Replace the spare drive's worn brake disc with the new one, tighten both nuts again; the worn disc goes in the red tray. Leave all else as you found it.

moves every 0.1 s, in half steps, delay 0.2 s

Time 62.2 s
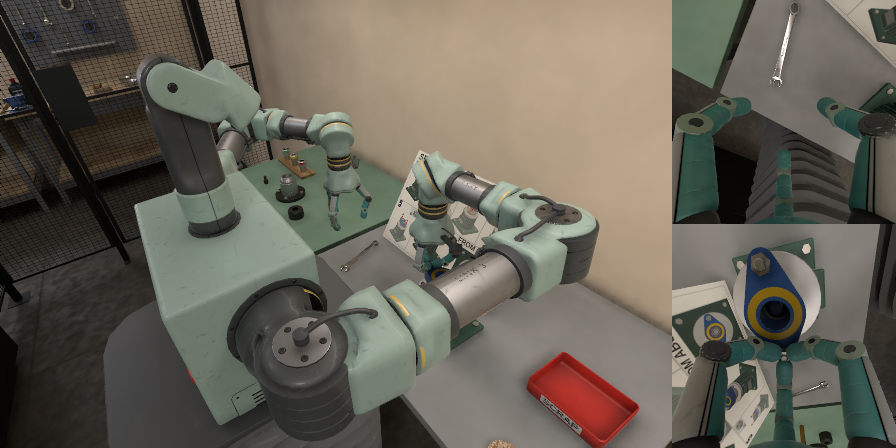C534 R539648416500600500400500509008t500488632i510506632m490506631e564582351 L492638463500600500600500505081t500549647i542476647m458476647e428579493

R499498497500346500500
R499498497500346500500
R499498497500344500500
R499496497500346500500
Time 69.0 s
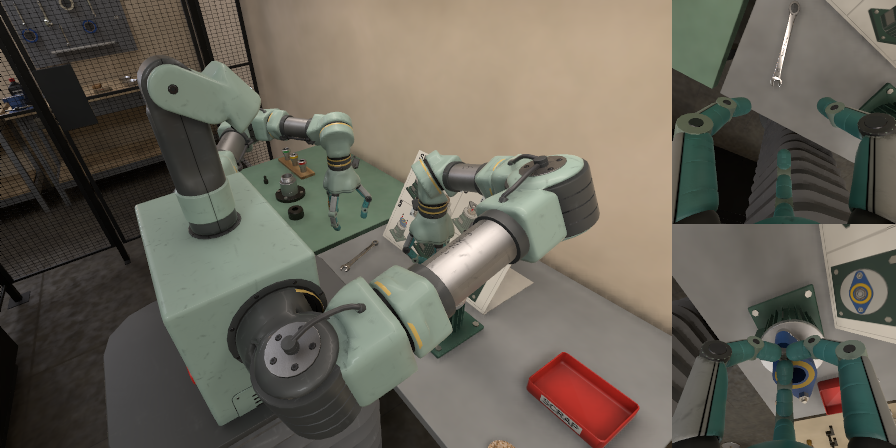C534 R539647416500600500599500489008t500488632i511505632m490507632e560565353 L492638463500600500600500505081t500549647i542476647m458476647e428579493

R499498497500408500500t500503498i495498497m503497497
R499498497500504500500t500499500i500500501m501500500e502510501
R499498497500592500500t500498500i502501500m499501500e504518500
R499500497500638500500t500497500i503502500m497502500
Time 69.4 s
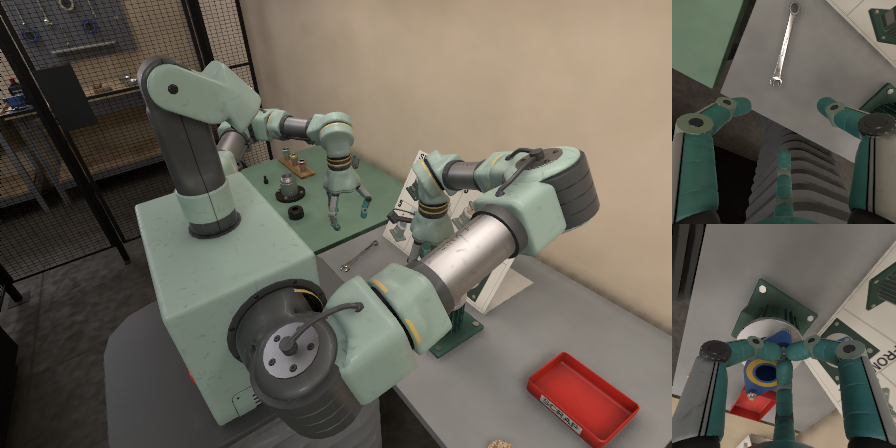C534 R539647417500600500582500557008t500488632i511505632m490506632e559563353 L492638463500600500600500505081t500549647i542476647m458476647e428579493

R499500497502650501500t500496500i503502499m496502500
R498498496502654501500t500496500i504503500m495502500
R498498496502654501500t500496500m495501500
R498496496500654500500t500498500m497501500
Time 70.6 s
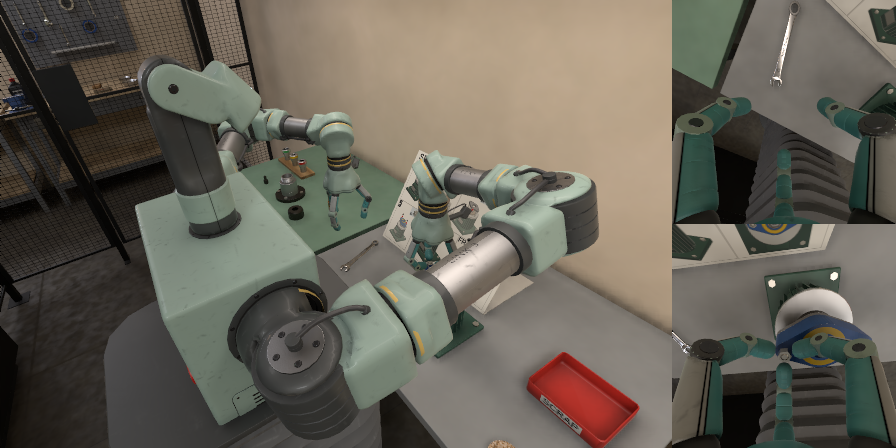C534 R539647417500600500479500402021t500481632i516509632m484509633e562572352 L492638463500600500600500505081t500549647i542476647m458476647e428579493

R499498497500654500500
R499498495500654500500
R499498495500654500500
R499496497501654498500
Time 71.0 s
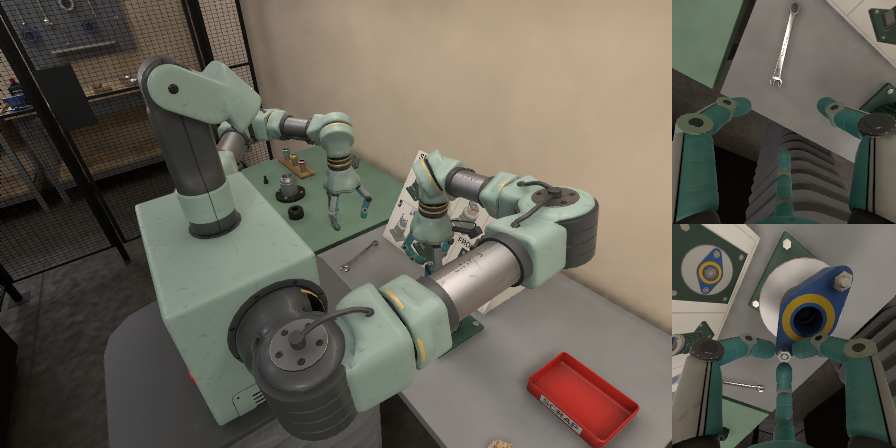C534 R539647417500600500411500455021t500481632i516509632m484509633e563577351 L492638463500600500600500505081t500549647i542476647m458476647e428579493

R499498497501654498500
R499498497500654500500t500501500i499500500m501499500
R498498496502654501500t500505500i496498500m504497500
R499498497502654501500
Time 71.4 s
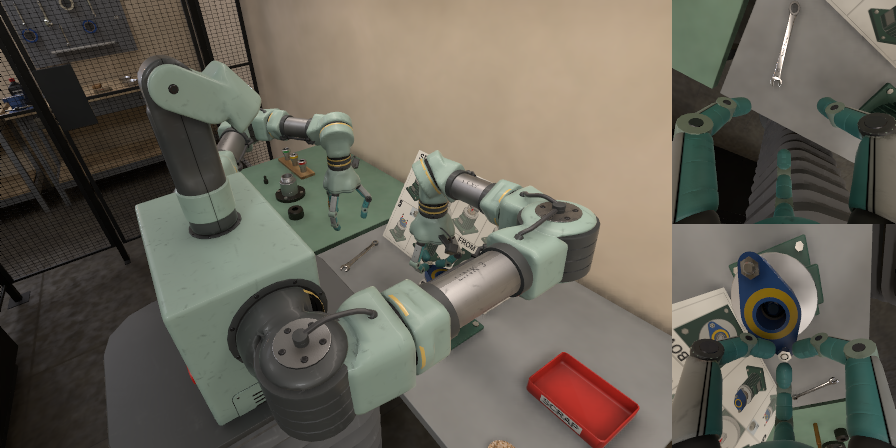C534 R539647417500600500409500541021t500481632i516509632m484509633e564583350 L492638463500600500600500505081t500549647i542476647m458476647e428579493

R499498497500624500500t500505500i496498500m505497500
R499498497500576500500t500504500i496498500m505498500
Rt500504500i496498500m505498500
Rt500500499i499499499m501499499
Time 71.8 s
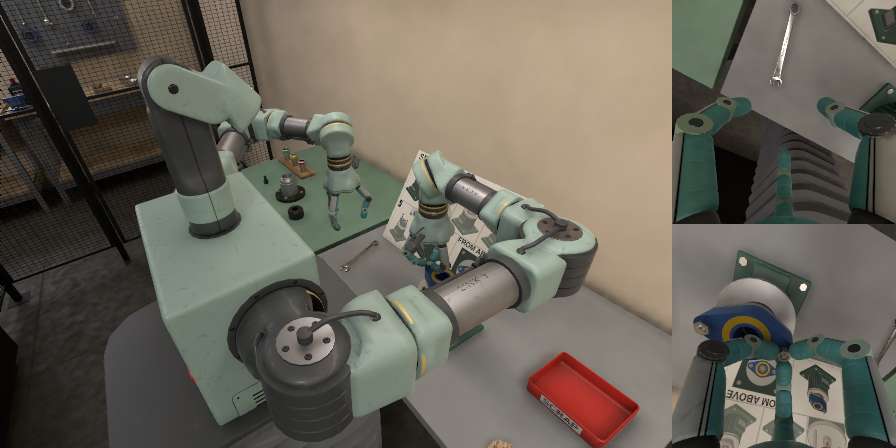C534 R539647417500600500478500598012t500486632i513507633m488507633e564590350 L492638463500600500600500505081t500549647i542476647m458476647e428579493

Rt500502497i495497496m505497495
Rt500505495i492496493m508495492
R498498496500488500500t500507495i490495492m510494491
R498498496500446500500m510494493
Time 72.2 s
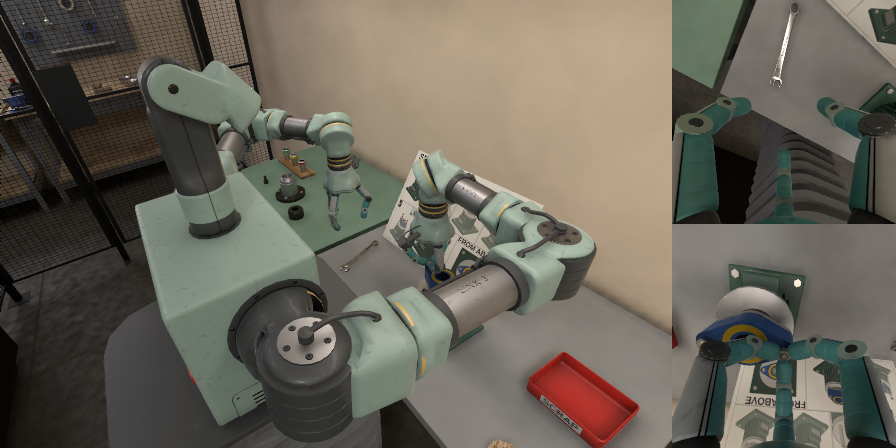C534 R539647417500600500485500599009t500487632i511506632m489506632e564590350 L492638463500600500600500505081t500549647i542476647m458476647e428579493

R498496496500398500500
R498496496500364500500
R498496496500350500500t500506497
R498496496500346500500
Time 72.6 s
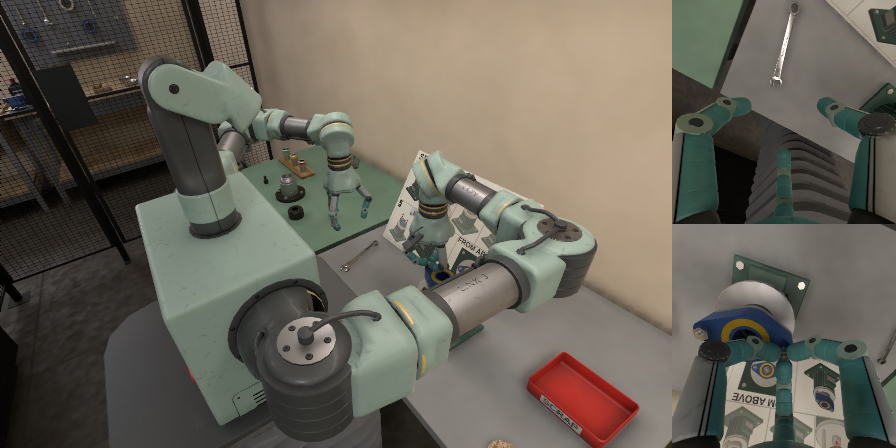C534 R539647417500600500462500592008t500488631i511506632m490506632e564588350 L492638463500600500600500505081t500549647i542476647m458476647e428579493

R498496496500346500500e497472505
R499496497500346500500
R500496496500346500500
R500498496501346498500
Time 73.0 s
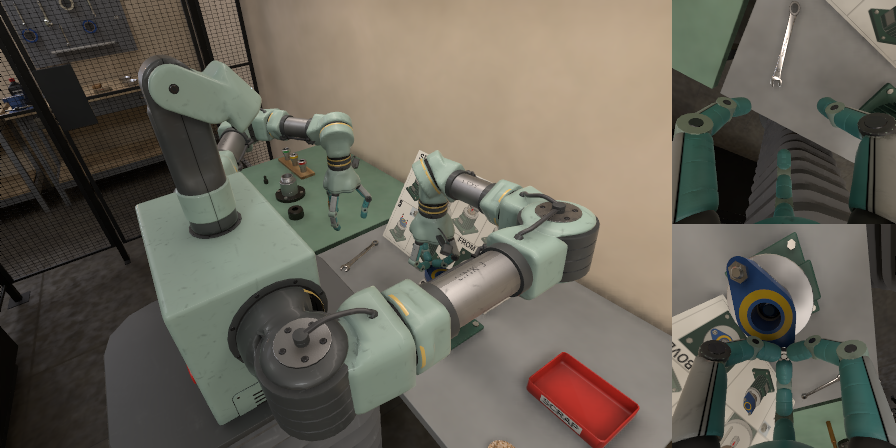C534 R539647417500600500405500530008t500488632i511506631m490506632e563581351 L492638463500600500600500505081t500549647i542476647m458476647e428579493

R500498496501346498500
R500498496500346500500
R499498497500346500500
R499498497500346500500
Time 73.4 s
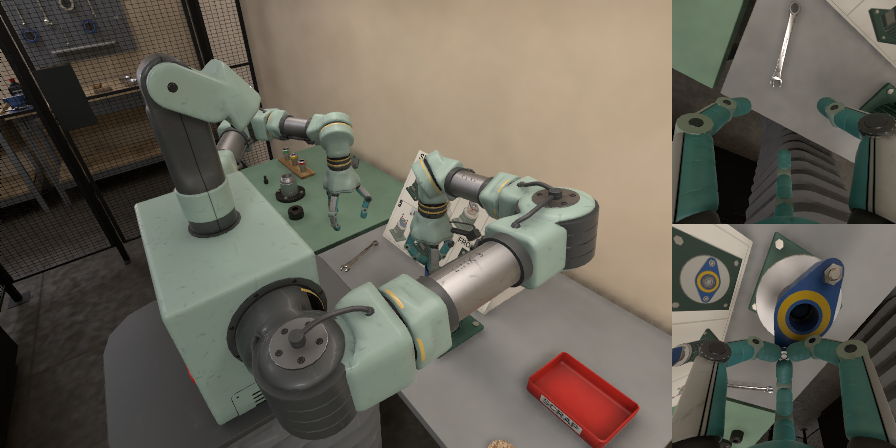C534 R539647417500600500416500445008t500488632i511506631m490506632e563576351 L492638463500600500600500505081t500549647i542476647m458476647e428579493

R499498497500346500500
R499498497500344500500
R499498497500344500500t500506496m508493493
R499498497500346500500
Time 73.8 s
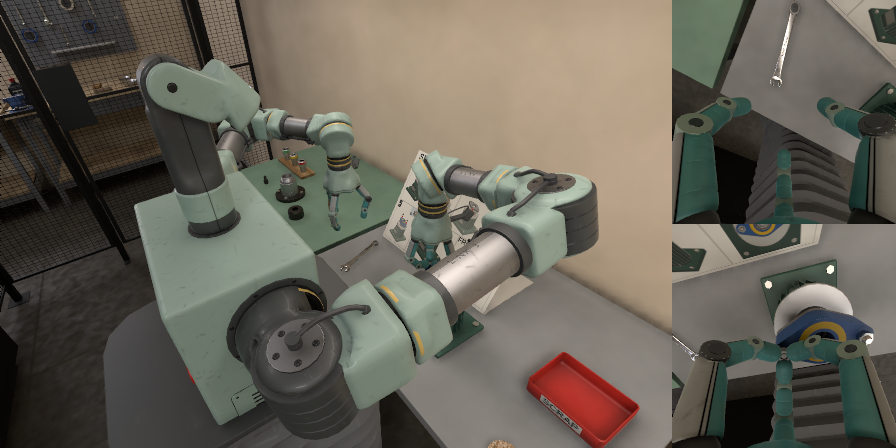C534 R539647416500600500490500401008t500488632i511506631m490506632e562572352 L492638463500600500600500505081t500549647i542476647m458476647e428579493

R499498497500346500500
R499498497500346500500
R499496497500346500500
R499496497500346500500
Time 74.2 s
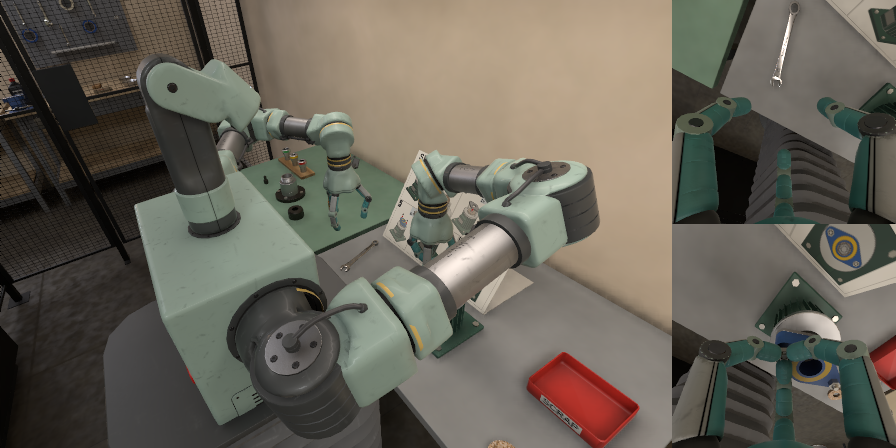C534 R539647416500600500571500430008t500488632i511506631m490506632e561568352 L492638463500600500600500505081t500549647i542476647m458476647e428579493

R499496497500346500500
R499498497500344500500
R499496497500356500500
R499496497500400500500
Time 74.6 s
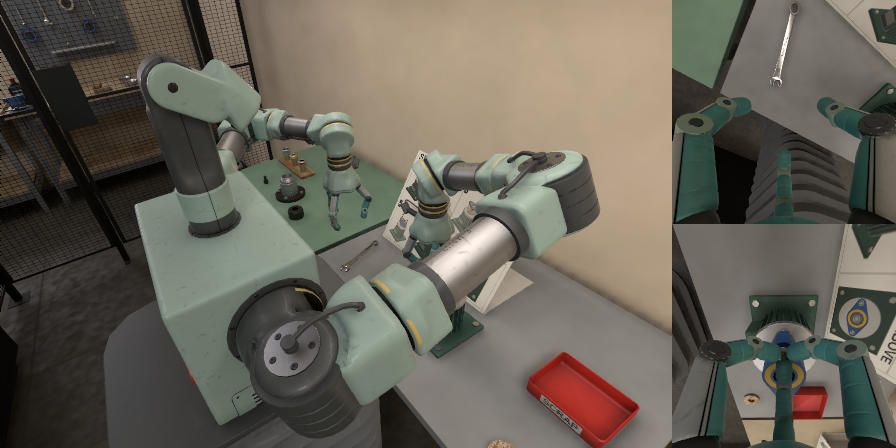C534 R539647416500600500599500511008t500488632i511506631m490506632e560565353 L492638463500600500600500505081t500549647i542476647m458476647e428579493

R499494497500448500500
R498492496
R498488496
R498486496
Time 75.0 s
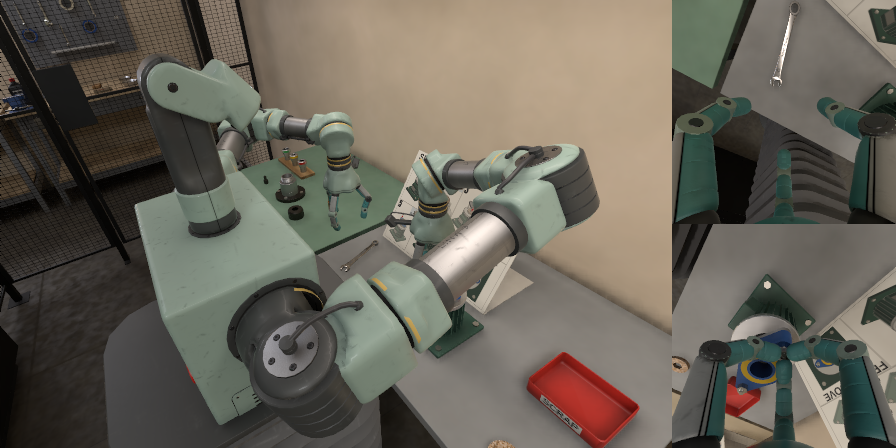C534 R539647417500600500572500570008t500488632i511506631m490506632e559563353 L492638463500600500600500505081t500549647i542476647m458476647e428579493

R499482497i490497494m508492492
R499482497
R499482497
R499486497
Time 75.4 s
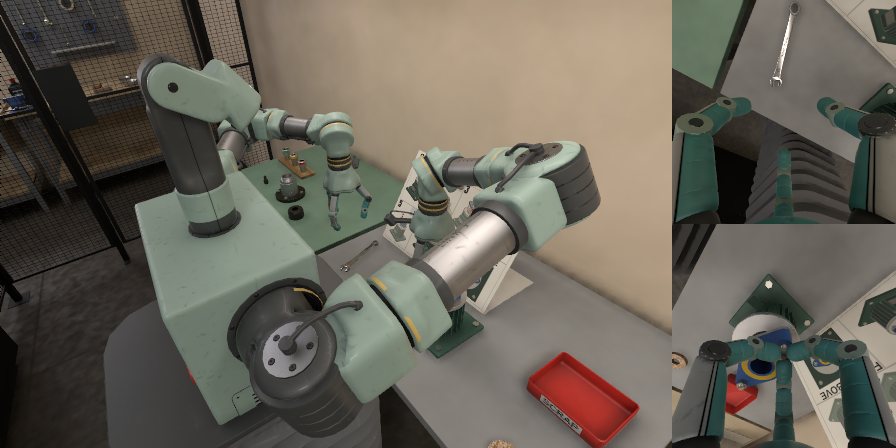C534 R539645417500600500571500570008t500488632i511506631m490506632e559562353 L492638463500600500600500505081t500549647i542476647m458476647e428579493

hold
hold
hold
R499486495
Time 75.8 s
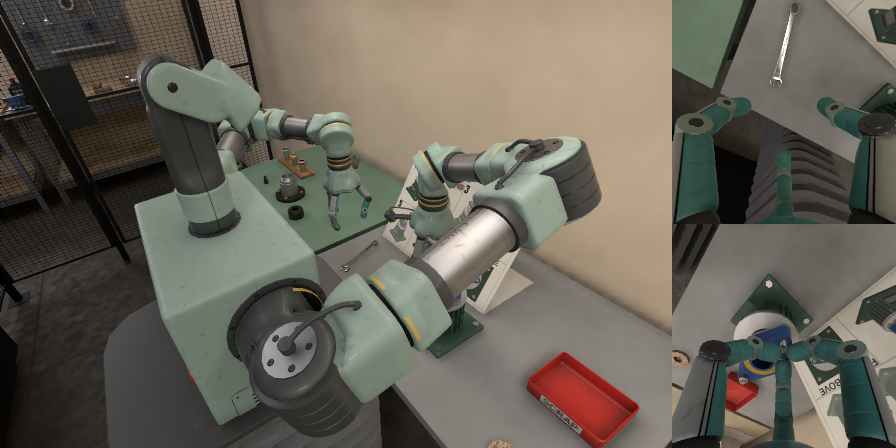C534 R539643417500600500571500570008t500488632i511506631m490505632e559560353 L492638463500600500600500505081t500549647i542476647m458476647e428579493

R499476490500504500500
R501470463500526500500
R504472430500554500500
R507482395500582500500e540492410
R509490372502600501500
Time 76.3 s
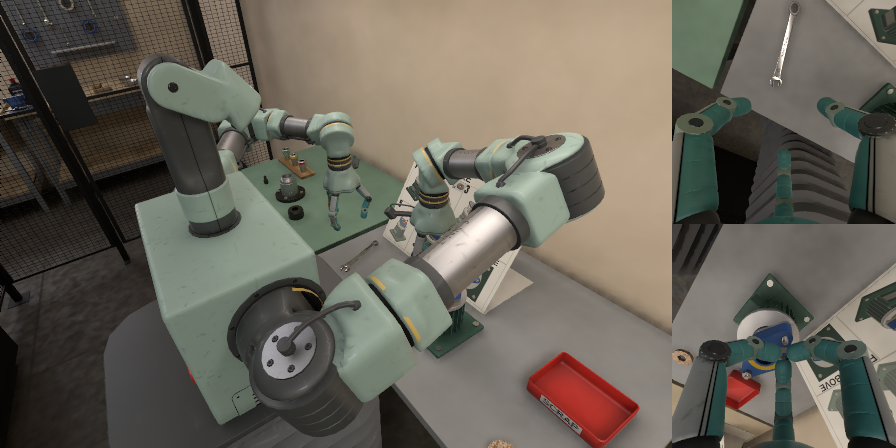C534 R539640415500600500574500568008t500488632i511506631m490505632e559558351 L492638463500600500600500505081t500549647i542476647m458476647e428579493

R509496363500608500500
R510498362500612500500
R507502362499614502500i491496495
R508510365499618502500
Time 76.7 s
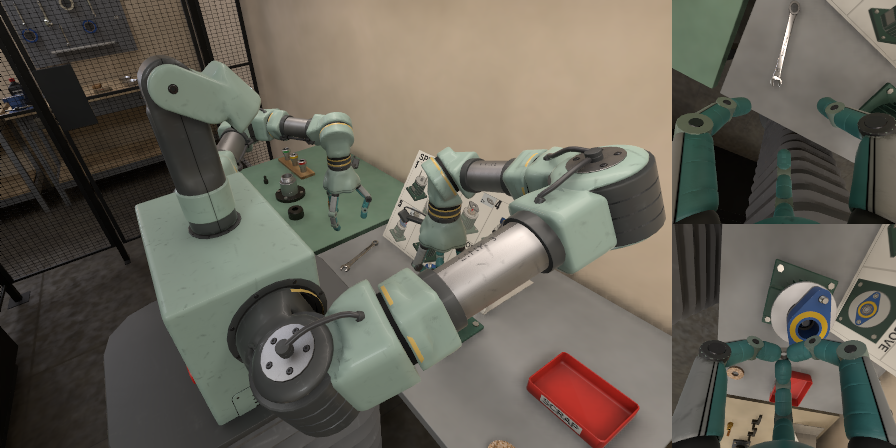C534 R541638394500600501599500514008t500488632i511506631m490505632e567557329 L492638463500600500600500505081t500549647i542476647m458476647e428579493

R506530376499622502500
R506552392500626500500
R505582417500626500500
R503606441500624500500
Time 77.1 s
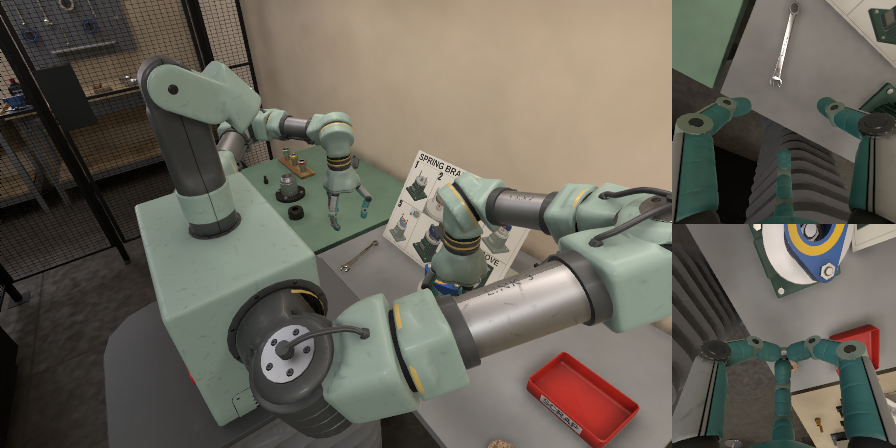C534 R542640375500600501590500457008t500488632i511506632m490504632e571560313 L492638463500600500600500505081t500549647i542476647m458476647e428579493

R503622460499618502500
R500628472499610502500
R501618479500590500500m509494493
R498602485499568497500
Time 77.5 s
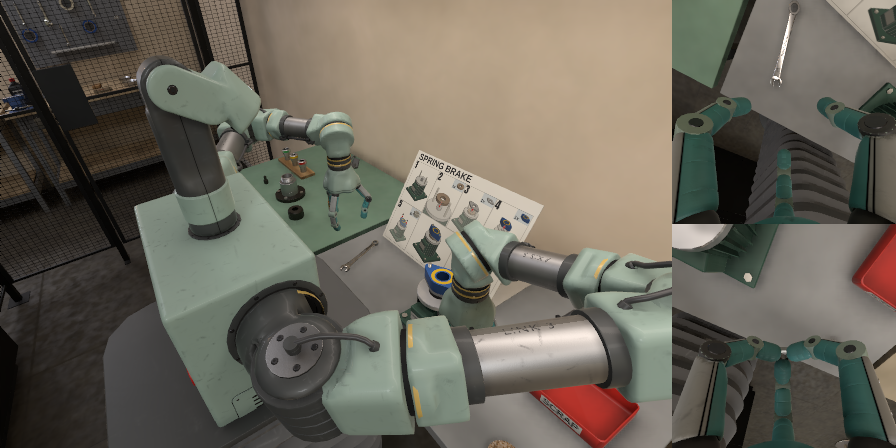C534 R543656363500600500540501408008t500488632i511506632m490504632e574575304 L492638463500600500600500505081t500549647i542476647m458476647e428580493

R497580489501540498500
R497564493
R499554497
R499548497
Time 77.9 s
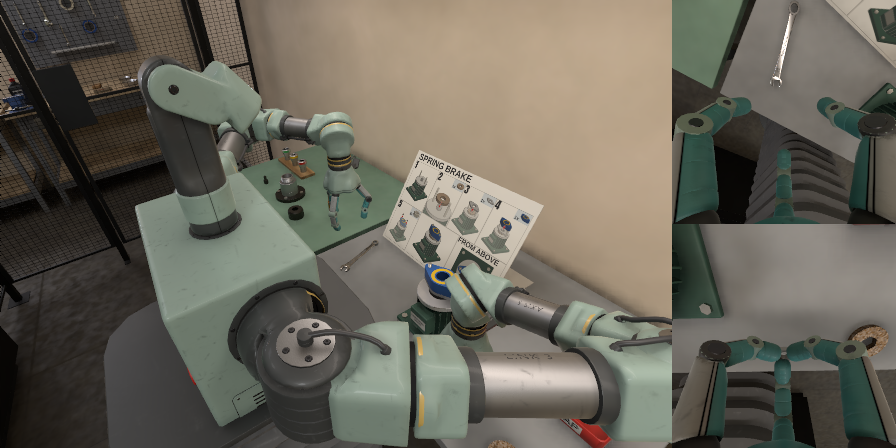C534 R544675361500600500496500400008t500488632i511506632m490504632e574592302 L492638463500600500600500505081t500549647i542476647m458476647e428579493

R498546499
R498540499500500500500
R498530499t500507495i492495493m509495493
R499520497
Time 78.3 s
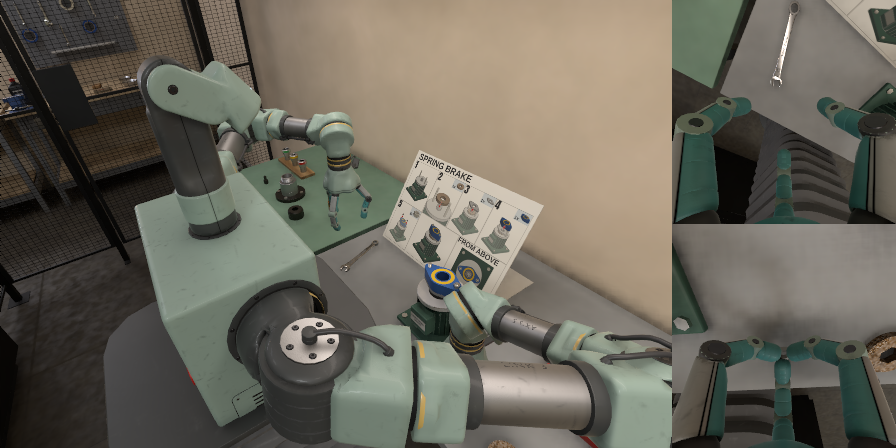C534 R544684360500600500494500400008t500488632i511506632m490504632e573598302 L492638463500600500600500505081t500549647i542476647m458476647e428579493

hold
hold
hold
Rt500505496i494496495m507496495
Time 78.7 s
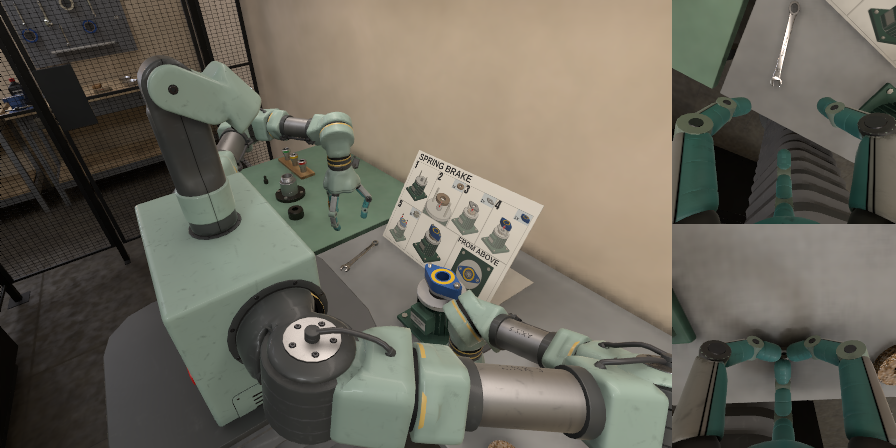C534 R543688360500600500494500400008t500488632i511506632m490504632e572601303 L492638463500600500600500505081t500549647i542476647m458476647e428579493

Rt500502499i498499499m502499499
Rt500499500i501500500m499500500
Rt500498500i502501500m498501500
Rt500497500i503502500m497502500
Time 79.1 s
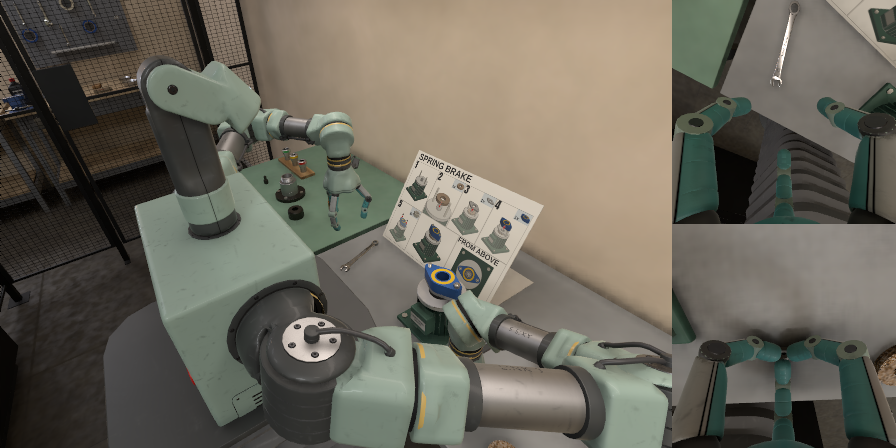C534 R543688360500600500494500400008t500488632i511506632m490504632e572601303 L492638463500600500600500505081t500549647i542476647m458476647e428579493

hold
Rt500496500i503502500m496503500
R498488499t500493501i505503501m494504501
R498476499t500496501i503502501m496503501
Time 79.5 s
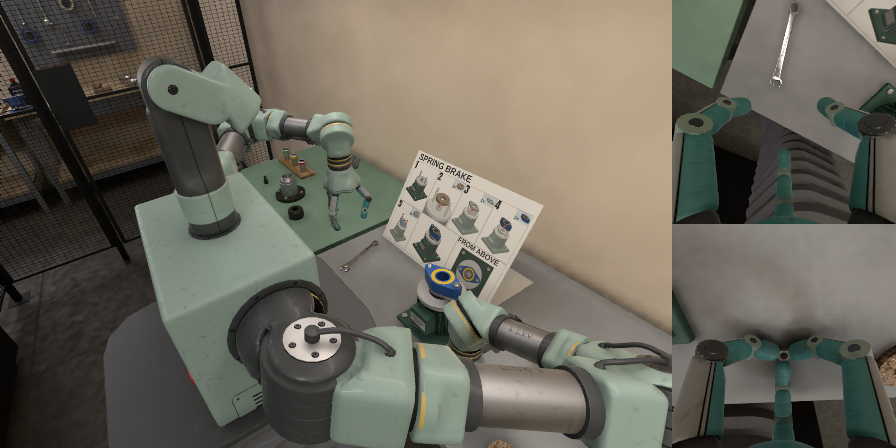C534 R543688360500600500494500400013t500485632i513507632m487506632e572601303 L492638463500600500600500505081t500549647i542476647m458476647e428579493

R498448499t500495501i505503501m495504501
R499424497500506500500e507448497
R499396502500528500500e508436491
R500380504500558500500e504438493
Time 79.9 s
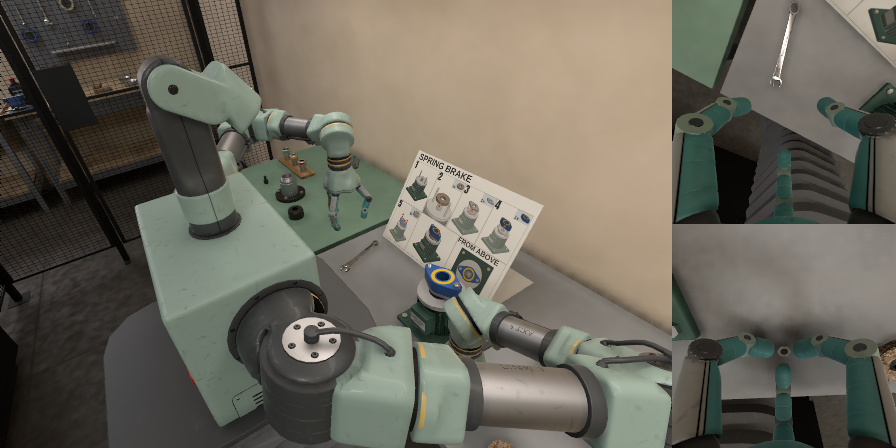C534 R543685360500600500494500400024t500480633i517510632m483509633e573599302 L492638463500600500600500505081t500549647i542476647m458476647e428579493

R499376509500588500500e502448492
R501382510500610500500e500460496
R502390513500622500500e501466498 Le504502500
R502396515500628500500
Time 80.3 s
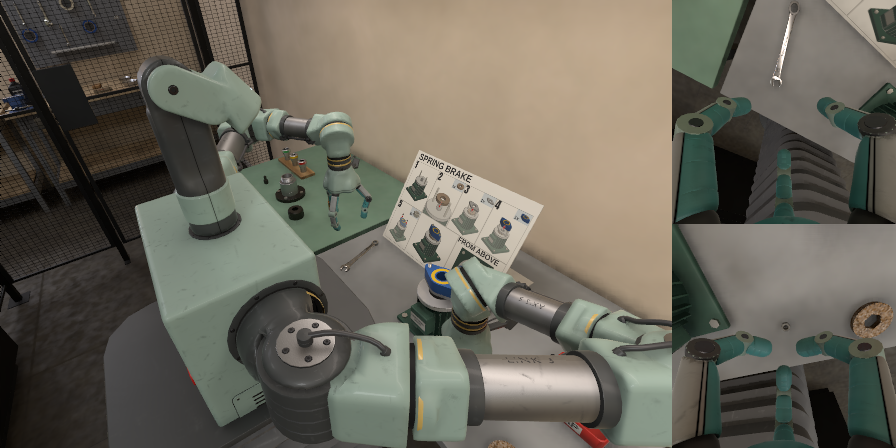C534 R544665362500600501460501408029t500477633i520511633m480511633e574587300 L492638463500600500600500505081t500549647i542476647m458476647e428580493

R503406523500628500500
R504418533499628502500
R506432545501628503500
R507446558502628501500
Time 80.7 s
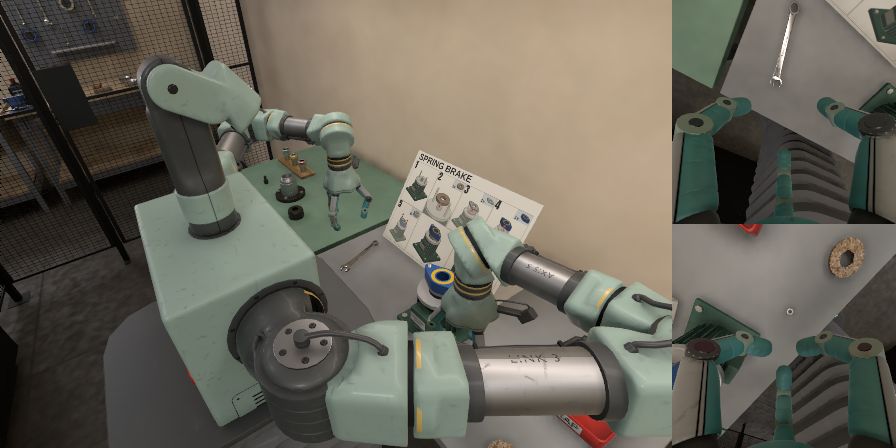C534 R544648365501600500409501458030t500477633i520511633m480511633e574583302 L492638463500600500600500505081t500549647i542476647m458476647e428580493

R509462571500628500500
R512476582500628500500
R515488593500628500500
R514494597500628500500
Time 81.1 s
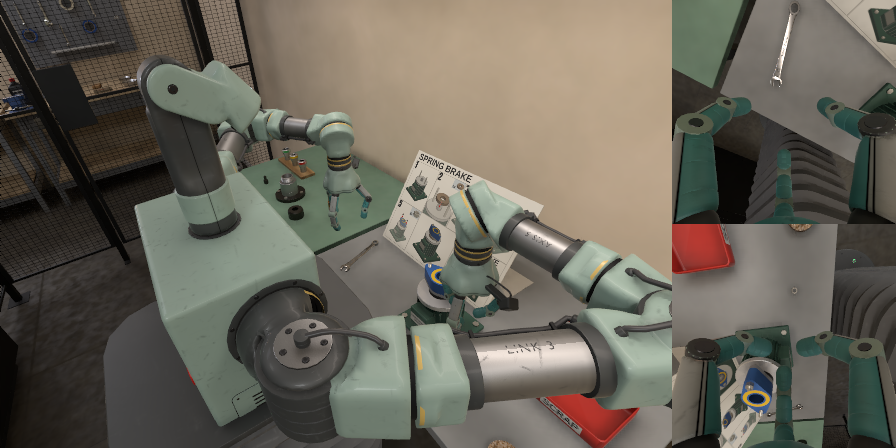C534 R546639375500600500405500530030t500477633i520511633m480511633e574584312 L492638463500600500600500505081t500549647i542476647m458476647e428580493

R514498594500620500500
R513500584500608500500
R510502562503580499500
R505506538503552499500
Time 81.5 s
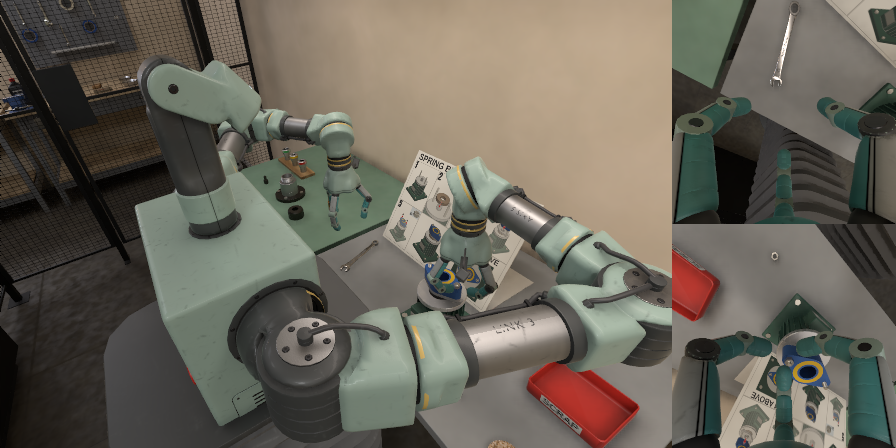C534 R548638389500600499442500581030t500477633i520511633m480511633e573588324 L492638463500600500600500505081t500549647i542476647m458476647e428580493

R502504515503526499500
hold
hold
hold
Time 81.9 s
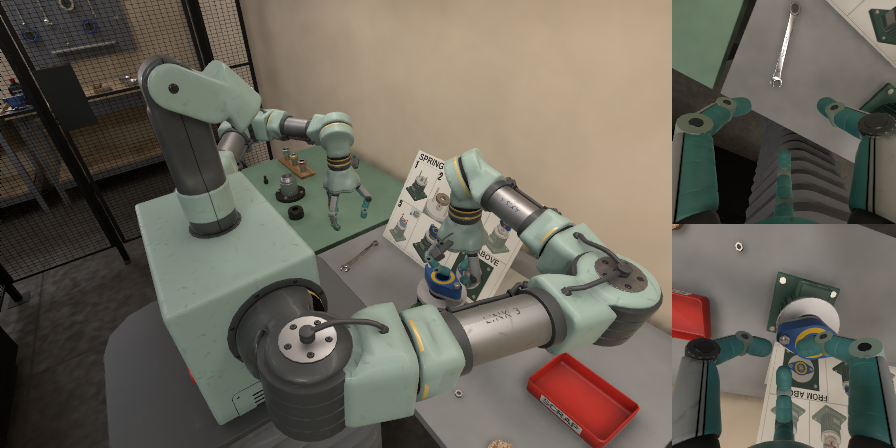C534 R550639398500600500477500597030t500477633i520511633m480511633e571591332 L492638463500600500600500505081t500549647i542476647m458476647e428580493

hold
R498512499500512500500t500501500i499500500m501499500
R498526499498524499500t500502499
R499538497498528499500t500501500i499499500
